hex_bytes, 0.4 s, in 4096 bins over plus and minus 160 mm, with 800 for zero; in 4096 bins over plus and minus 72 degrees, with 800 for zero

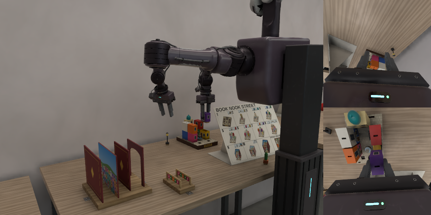R 259 351 1575, 0 100 0, 85 0 53, 31. L 23 291 1340, 20 95 25, -79 0 61, 42. Base. Camera 532, 0 19 98, 100 2 0

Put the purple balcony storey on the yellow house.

8058069CA800800800FFF7FB8018018008008009DA800800800
